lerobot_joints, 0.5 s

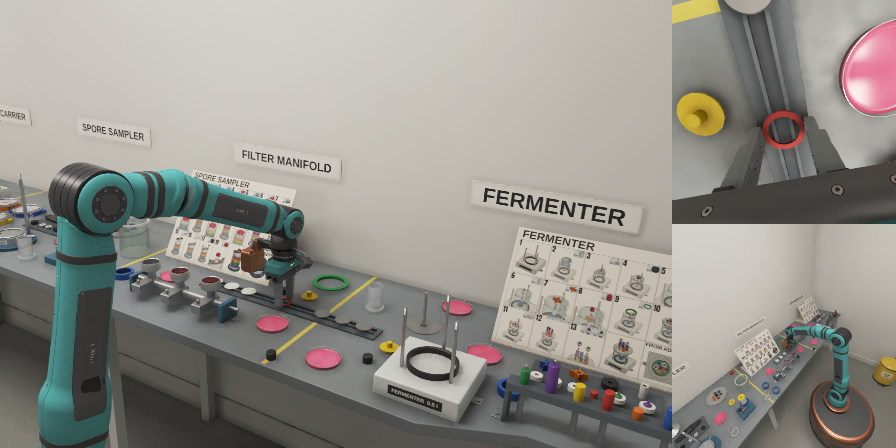R joints -12 5 109 0 66 -99, 667 126 26, 0 0 -100, -94 -35 0, 42. Base. Camera -167 -1050 745, 62 72 -33, 76 -64 3
{"j1.pos": -11.7, "j2.pos": 4.8, "j3.pos": 108.6, "j4.pos": 0.1, "j5.pos": 66.5, "j6.pos": -99.1, "grip.pos": 38, "forward.pos": 0.0, "left.pos": 0.0, "turn_left.pos": 0.0}

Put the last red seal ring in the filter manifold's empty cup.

{"j1.pos": -14.4, "j2.pos": 2.0, "j3.pos": 106.5, "j4.pos": 0.1, "j5.pos": 71.3, "j6.pos": -96.3, "grip.pos": 37, "forward.pos": 0.0, "left.pos": 0.0, "turn_left.pos": 0.0}
